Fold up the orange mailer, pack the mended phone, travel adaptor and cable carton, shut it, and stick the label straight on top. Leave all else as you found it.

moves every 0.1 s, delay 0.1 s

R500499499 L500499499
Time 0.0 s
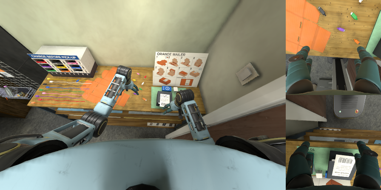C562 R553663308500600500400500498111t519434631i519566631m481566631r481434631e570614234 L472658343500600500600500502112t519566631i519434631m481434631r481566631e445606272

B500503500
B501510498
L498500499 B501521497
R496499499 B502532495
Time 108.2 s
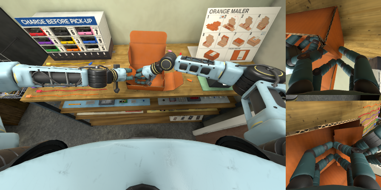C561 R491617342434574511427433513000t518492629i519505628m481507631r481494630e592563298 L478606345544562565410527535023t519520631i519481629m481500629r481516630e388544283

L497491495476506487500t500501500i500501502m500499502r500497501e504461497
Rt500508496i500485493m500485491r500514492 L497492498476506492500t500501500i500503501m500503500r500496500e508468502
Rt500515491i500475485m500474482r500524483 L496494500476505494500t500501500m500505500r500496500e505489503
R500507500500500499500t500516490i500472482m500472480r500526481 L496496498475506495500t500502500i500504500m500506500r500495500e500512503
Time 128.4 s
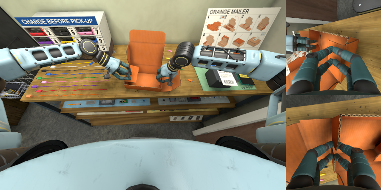C561 R527612341482595524402480506000t519495631i519509631m481507631r481493631e604548292 L479604339570571496429570505000t518504628i519495631m481495631r481504629e392544286

R501503499502500500500r500529480
R500507499504500500500t500520488i500468479m500471480 L502500498
R500511498 L502502498
R500514498
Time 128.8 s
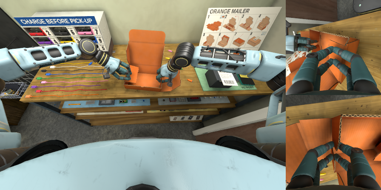C562 R527613341482595526402480506000t519496630i519509631m481507630r481494630e604548291 L479603338570571495429570505000t518505628i519496631m481495631r481505629e391544285

R500516498 L502505499
R501518498 L503506500
L504508500
L504510500
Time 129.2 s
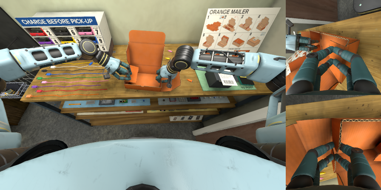C561 R527614342481594529402479505000t517497630i519509631m481508630r481495629e604549291 L479604339571571496429571505000t518505628i519496631m481495631r481505629e392544286

R502516499 L504510500
hold
hold
hold
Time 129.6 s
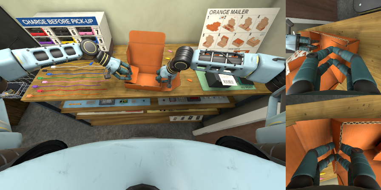C561 R527614342481594530402479505000t517497629i519510631m481508630r481496628e604549292 L480604339570571496429570505000t518504628i519495631m481495631r481504629e392545287

hold
hold
L501503499
L499498499
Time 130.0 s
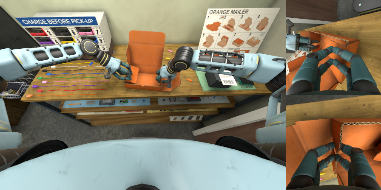C561 R527614342481594530402479505000t517497629i519510631m481509630r481497628e604549292 L480604339570571496429570505000t518504628i519495631m481495631r481504629e392545287

L499497499
Rr500524485
hold
hold
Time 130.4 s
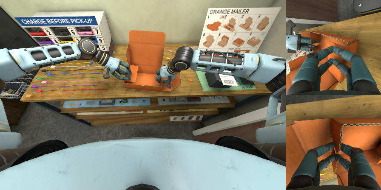C561 R527615342481594529402479505000t517497629i519510631m481510631r481498627e605549291 L479603338570571495429571505000t518505628i519496631m481495631r481505629e392544286

hold
Lt500484491
hold
L501500501
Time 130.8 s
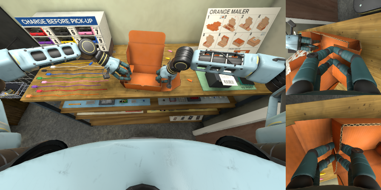C561 R527615342481594529402479505000t517497629i519510631m481510631r481498627e604549291 L479603338571571495430571505000t518505628i519496631m481495631r481505629e391545286

L502500502
hold
hold
L501501501
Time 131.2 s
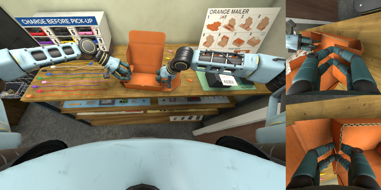C561 R527615342481594529402479505000t517497629i519510631m481510631r481498627e604549291 L479603339571570495430571505000t518505628i519496631m481495631r481505629e392545286

hold
hold
hold
Rt502516491i500472483m500472484r500520489 Lt500488493i500526482m500528481r500477485
Rt502514493i500475486m500475487r500517492 L501501500t500503500i500506494m500507494r500496496
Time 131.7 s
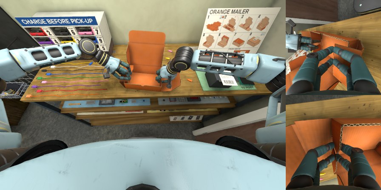C561 R527615342481594529402479505000t517497629i519510631m481510631r481498627e604549291 L479603339571570496430571505000t518505628i519496631m481495631r481505629e392545286

Rt502512494i500477488m500477488r500514493 Lt500521502i500480500m500482499r500519501
Rt502511495i500479489m500479490r500513494 Lt500526503i500475501m500475501r500527502
Rt502510495i500480490m500480490r500511495 Lt500526503i500473501m500474501r500526502
Rt502509496i500481491m500481491r500510496 Lt500526503r500525502
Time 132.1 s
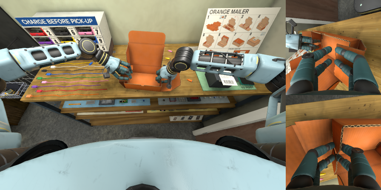C561 R527615342481594529402479505000t517498629i519510631m481510631r481498627e604550291 L479602339571570496430571505014t518514628i519484631m481484631r481513629e391545286

Lt500527502r500525501
R499511499i500482492m500482492r500509497 Lt500528502i500497500r500526501
Rt501508496 Lt501529501r500527501
Rr500508497 Lt501530501r500528501
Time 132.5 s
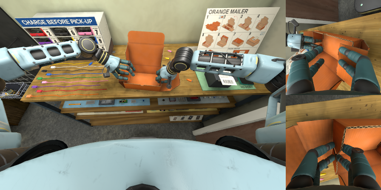C561 R527615342481594529402478505000t518498629i519511631m481511631r481498627e603550292 L479601339571570496430571505038t518521629i519467631m481467631r481522628e391544287

Rt501508497i500482492m500482492 Lt500532501r500529501
Lt500533501r500530501
Lt500534500r500531501
Lt500535500r500532501
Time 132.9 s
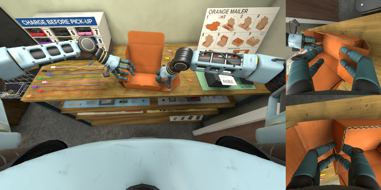C561 R527615342481594530402478505000t518498630i519511632m481511631r481498627e603550292 L480600339571570496430571505042t519525629i519467631m481467631r481526629e391544287

Lt500536499r500533500
Lt500537499r500534500
Lt500538498r500535499
Lt500538498r500535499
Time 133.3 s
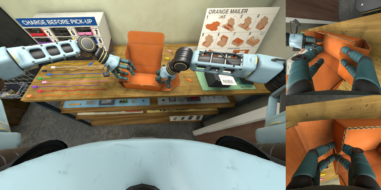C561 R526615342481594530403478505000t518498630i519511632m481511631r481498627e603550292 L480600339571570496430571505044t519527630i519467631m481467631r481528630e390544287

L494516501499500501500t500538497r500536498
Lr500537498
Lr500537498
Lr500537497
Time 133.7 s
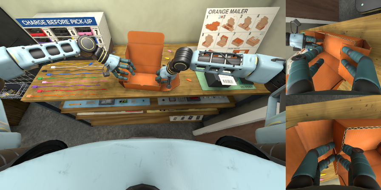C561 R526615342481594530402478505000t518498630i519511632m481511631r481498627e603550292 L480599340571570496430571505046t519529630i519467631m481467631r481529630e390544287

R498511500 L494516501r500538497
R497512500 L495515501e501501501
R497514500 L496515501e501501501
R498515500 L497514500r500538496e501501501
R498515500 L497514500r500538496e501502501
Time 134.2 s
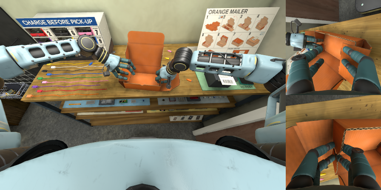C561 R526616342481594530402478505000t518498630i519511632m481511631r481499627e603550293 L480599340571570496430571505048t519531630i519467631m481467631r481530631e391543287

R498514499 L498513500
L498513500t499534497r500538495
L499512500
L499512500t499532497
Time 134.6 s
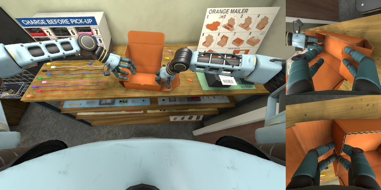C561 R526616342481594530403478505000t518498630i519511632m481511631r481499626e603550292 L481598339571570496430571505051t519534630i519467631m481467631r481534631e391542287

L499512500t499530497
L499512500t500506501i500504500m500504500r500506501
L499512500t500495500i500510499m500510499r500491499
L496507501501501503500t500488498i500515497m500515497r500482497
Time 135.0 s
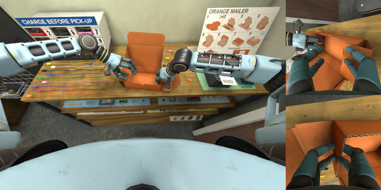C561 R527617342481594529402479505000t518498630i519511632m481511631r481498627e603550292 L481599339570571496429570505051t518536631i519469631m481469631r481536631e392541287

R500507500 L490498502504504510500t500489498r500484497
L483493503506505518500t500503501i500492501m500492501r500504501
L475495503505503524500
L470501504504501525500e507472500
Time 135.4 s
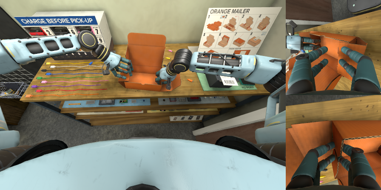C561 R527617341481594528402479505000t518498630i519511632m481511631r481498627e604550291 L478598339561579496421561510037t518529630i519476630m481475630r481525630e393539287

L469508504503499524500
L473513503502499520500
L483518502501499514500
L492516501
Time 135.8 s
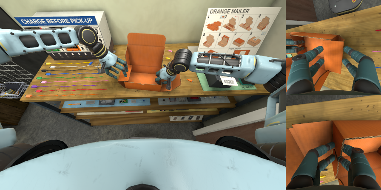C561 R527617341481594529402479505000t518498630i519511632m481511631r481498627e604550291 L467601340539592499408538512049t518533631i519468631m481468631r481532631e395531287

L497511501
hold
hold
hold
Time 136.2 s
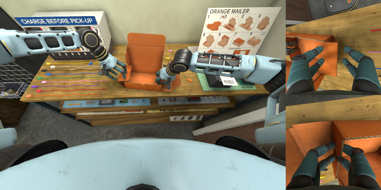C561 R527617341481594529402479505000t518498630i519511632m481511631r481498627e604550291 L466605340535594500407535511049t518533631i519468631m481467631r481532631e396531288

hold
L500500500498500496500t500488500i500512500m500512500r500488500
L499500501496501491500
L497500501495501487500t500487500i500512500m500512500r500487500
L496501501496500486500t500497499i500503499m500503499r500497499
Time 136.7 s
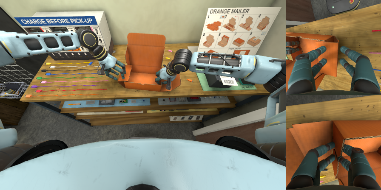C561 R527617341481594529402479505000t518498630i519511632m481511631r481498627e604550291 L466605341540592497409540511030t518523631i519477631m481477631r481523632e395533287

L496502501498500485500t500495498i500507498m500507498r500492498
L496502500498500485500t500495500i500505500m500505500r500494500
L496502501499500485500t500496501i500503501m500503501r500496501
L496503501498500485500t500497501i500503501m500503501r500498501
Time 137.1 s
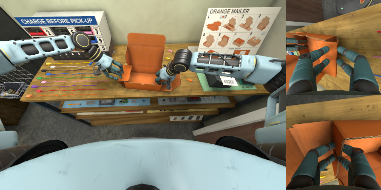C561 R527617341481594529402479505000t518498630i519511632m481511631r481498627e604550291 L464605341555583494417555509017t518516631i519483630m481483630r481516631e391539285

L496504501498500485500t500498499i500504499m500504499r500495499
L496504501498500485500t500499500i500502500m500502500r500499500e494515494
Rt501507496i500483492m500483492 L497504500499500485500e494514494
L497504500499500485500
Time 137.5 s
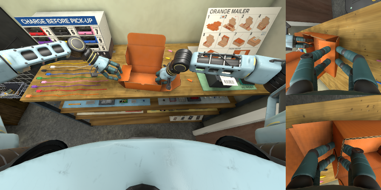C561 R527617341481594529402479505000t518498630i519511632m481511631r481498627e604550291 L463606341569572492428569508012t518514631i519486631m481486631r481513631e388545282

L498505500499500485500r500501500
L498505500498500486500e497521495
Re498499502 L502504500e499519497
L506502499499500494500e500516498
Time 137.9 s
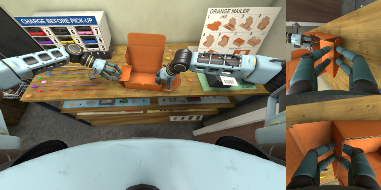C561 R527617341481594529402479505000t518498629i519511632m481511631r481499627e604550291 L463607341580559491441580507013t518514631i519485631m481485631r481514631e387550280

L510499499499500496500e501511499
L513497498499500495500
L514496498499500494500
L515496499499500493500
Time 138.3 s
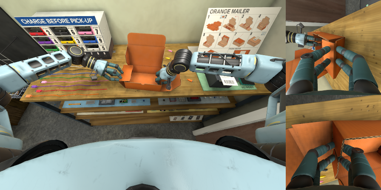C561 R527617341481594529402479505000t518498629i519511632m481512631r481499627e604549291 L466606340583555491446584506013t518514631i519485631m481485631r481514631e387554280

L515497499499500493500e503511501
L514499499500500494500e503514500
L510501499500500496500t500501500e502513499
L506504499e502509500
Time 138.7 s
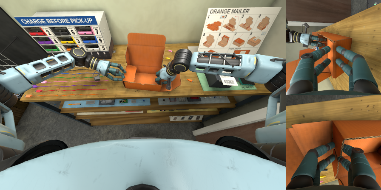C561 R527617341481594529402479505000t518498629i519511632m481512631r481499627e604549291 L470605340587548490452588506013t518514631i519485631m481485631r481514631e388558280

L504505499501500504500e501505500
L504506499501500509500
L505506500501499513500
L505506500501499514500
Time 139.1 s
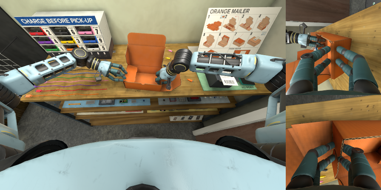C561 R527617341481594529402479505000t518498629i519511632m481512631r481499627e604549291 L471607340585552491448585506014t518515631i519485631m481485631r481514631e388559280

L504505500501500510500
L502505500
Lm500503499
Li500504499m500504499
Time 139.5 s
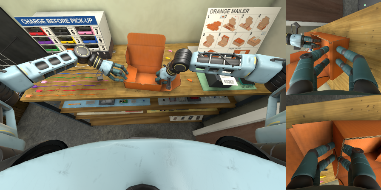C561 R527617341481594529402479505000t518498629i519511632m481511631r481498627e604549292 L471608340579561491440580507016t518515631i519482632m481483632r481514631e389557282

L501503500500500501500i500505499m500505499
Li500506499
Rt501512494i500475487m500474487r500516491 L500500500500500498500t500499500m500506499
Rt501517490i500467480m500466480r500523485 L499496500499500494500i500507499m500506499
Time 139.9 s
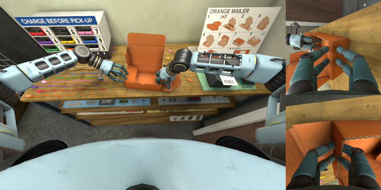C561 R527617341481594529402479505000t518498629i519511632m481511631r481499627e604549292 L472608340579561491440579507016t518515631i519483632m481483632r481514631e389557282

Rt501518490i500467479m500466479r500523484 L498493500498500489500m500506499
L497493500498500485500i500506499m500506499
Rt501517490i500467479 L497496500498500484500i500505498
L499500500499500485500i500500499m500500499
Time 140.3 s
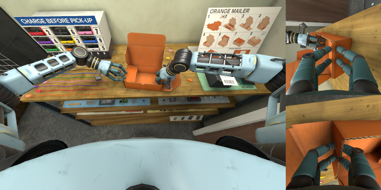C561 R527617341481594528402479505000t518498629i519511632m481511631r481499626e604549291 L471605340586550490450587506011t518515632i519488631m481488631r481515631e388559280

L500503500499500489500t500499499i500497500m500497500
L501505500499500495500
L502506500500500502500i500497501e502506500
L503506500501500508500e501499501
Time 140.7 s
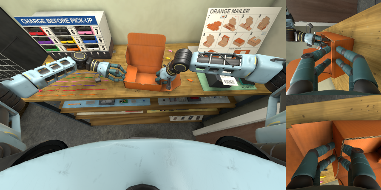C561 R527617341481594528402479505000t518498629i519511631m481511631r481499626e604549291 L470606340591540490460592505011t519514631i519487631m481487631r481514631e389564279

L504506500502500512500
L504506500502500514500
L504506500501499513500t500501501
Lm500502500
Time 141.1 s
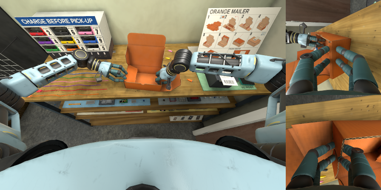C561 R527617341481594529402479505000t518498629i519511632m481511631r481499626e604550292 L471608340585551491449586506015t519514631i519483632m481483631r481514631e389563280

Li500504499m500503500
L502505500500500502500i500505499m500504500
Li500506499m500505499
Lm500506499
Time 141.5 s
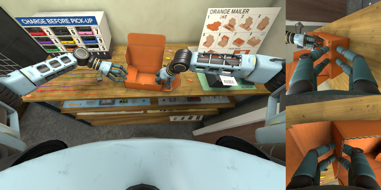C561 R527617341481594528402479505000t518498629i519511631m481511631r481499626e604550292 L471608340583555491445584506017t519515631i519482632m481482632r481514631e389561281

Li500507498m500507498
Rm500465478 L502499499499500497500i500508498
L501494499499500493500i500509498m500508498
L499494500498500487500m500508499
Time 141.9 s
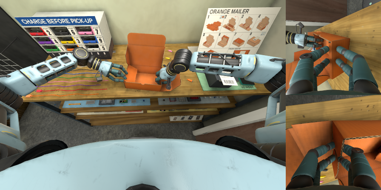C561 R527617341481594528402479505000t518498629i519511631m481511631r481499626e604550292 L471608340584553491447585506015t519515631i519484631m481484631r481514631e389561280

L497496500498500482500i500507498m500506499
L497500500498500482500i500504499
L498502500499500484500i500498500m500498500e505521497
L500505500499500490500i500495501m500496501
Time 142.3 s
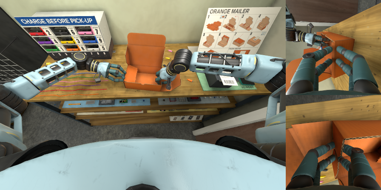C561 R527617341481594528402479505000t518498629i519511632m481511631r481499626e604549291 L470606340592537490463593504008t519515632i519491630m481490630r481514631e389566278

L501507500499500496500m500496501e505514498
L503507500500500504500i500497501e503507499
L505507500501500511500m500498500
L507506499502500517500
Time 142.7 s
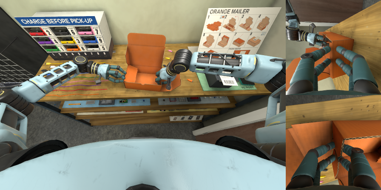C561 R527618341481594528402479505000t518498629i519511631m481511631r481499626e604550291 L470608340594533489467594504013t519515631i519486631m481486631r481515631e390571278

L507507499502500520500
L508507499502500522500
L508508499502500521500i500504500m500504500
L507508499502500516500
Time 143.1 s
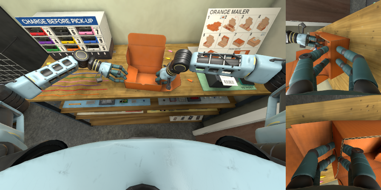C561 R527618341481594529402479505000t518498629i519511631m481511631r481499626e604550292 L471609340585552491448585506018t519515631i519481632m481481631r481515631e390567279

Li500508499m500508499
Li500510498m500510498
Li500512497m500511497
Li500512497m500512497
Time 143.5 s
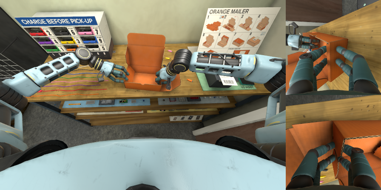C561 R527618341481594528402479505000t518498629i519511632m481511631r481499626e604550292 L472610340579561491440579507019t519515631i519480633m481480633r481514631e389564281

Li500513496m500513496
Li500513495m500513496
Rt501516491 Li500514496m500514496
Lt500499499i500514495
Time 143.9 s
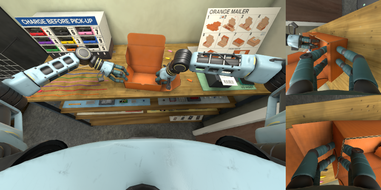C561 R527618341481594528402479505000t518498629i519511632m481511631r481499626e604550292 L472610340579561491439579507017t519515631i519482632m481482632r481515631e390564281

Li500514495m500514495
Li500514495m500514495
L502504500i500515495m500515495
L501499500500500499500t500498499i500510496m500510496r500496499
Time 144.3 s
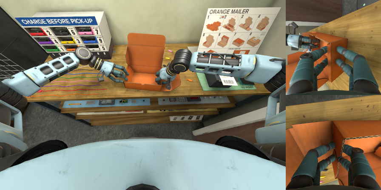C561 R527618341481594528402479505000t518498629i519511631m481511631r481499626e604550292 L472610340579561492439579507017t519515631i519483632m481483632r481515631e389564281

L500494500499500497500t500494498i500512495m500512495r500491497
L499490500499500492500t500492498i500513495m500514495r500488496
L498489500498500486500t500491496i500514494m500515494r500485494
Rt501518489m500466478r500522486 L497492500498500481500t500490496i500515494r500484493
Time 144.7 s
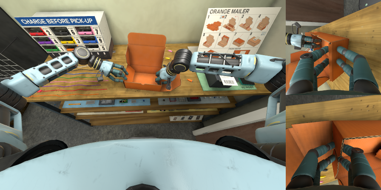C561 R527617341481594528402479505000t518498629i519511631m481511631r481499626e604549291 L471608340581558491443582507016t519516631i519484631m481484631r481516631e389564280

L497497501498500479500r500485494
L499501501498500482500t500494499i500509497m500510497r500489497
L501504500499500486500t500495499m500510497e504512499
L503506500499500492500i500510496m500511496r500491497
